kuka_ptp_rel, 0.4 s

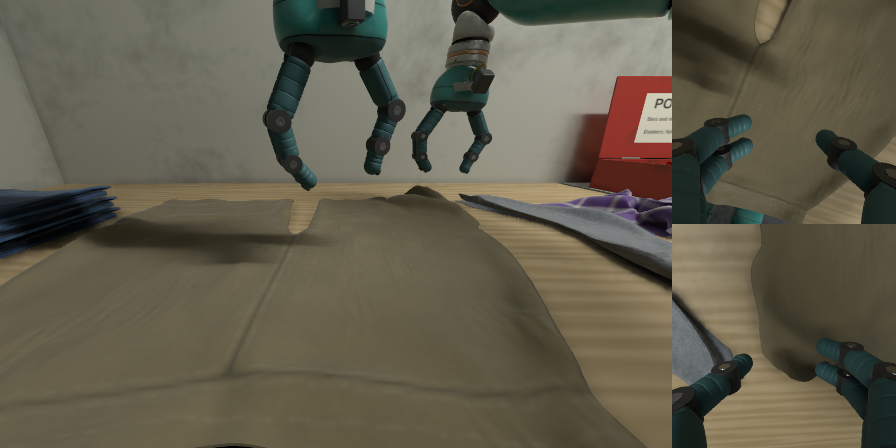R joints 104 51 -56 66 85 -100 -52, 633 -197 910, 0 5 -100, 0 100 5, 55, tips 0 -36 145, 12 36 147, -12 36 146. L joints 111 41 -61 112 -91 98 25, 431 -3 929, 11 -5 -99, 36 -93 9, 55, tips 0 37 145, 12 -36 146, -12 -35 147. Torso joints 390. Base. Head 0 20. Camera 190 0 956, 94 0 -34, 0 -100 0

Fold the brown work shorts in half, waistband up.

R: PTP_REL {A1 -0.76, A2 -0.07, A3 -0.10, A4 -0.25, A5 -0.64, A6 1.35, A7 -0.62}
R: GRIP(55.7)
L: PTP_REL {A1 1.80, A2 -6.47, A3 -2.67, A4 2.22, A5 1.87, A6 0.52, A7 5.64}
L: GRIP(56.1)
SET_torso({t1 0.8})
